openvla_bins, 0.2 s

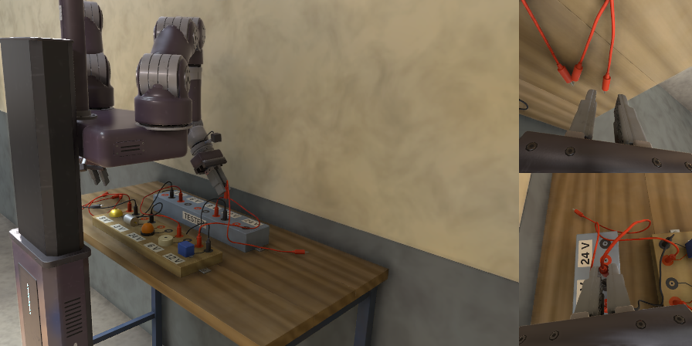R -108 49 1301, 47 86 -19, -61 16 -78, 11. L -598 31 1654, 6 78 62, -97 -10 22, 27. Base. Camera 1348, 5 -97 -25

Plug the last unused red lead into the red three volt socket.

129 128 127 128 128 128 1 128 128 128 128 128 128 73 128 128 128
